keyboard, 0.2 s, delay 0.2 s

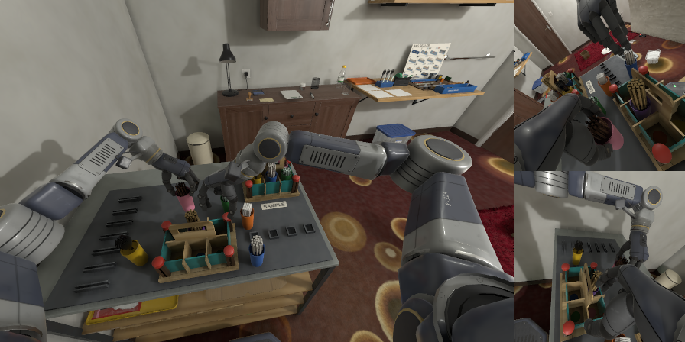R -102 399 289, -11 95 -30, -90 3 42, 58, tips 15 10 124, 24 83 126, 6 83 125, -10 40 66, -22 39 59. L -250 470 414, 2 98 -17, -99 0 -12, 42, tips 15 -18 124, 24 -74 125, 6 -74 125, -10 -42 56, -22 -42 51. Base. Camera 647, 0 67 74, 100 0 0

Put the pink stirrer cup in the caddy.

R> d35 f18 s12 i4 e5 l2 L> d33 r15 s22 e8 x15
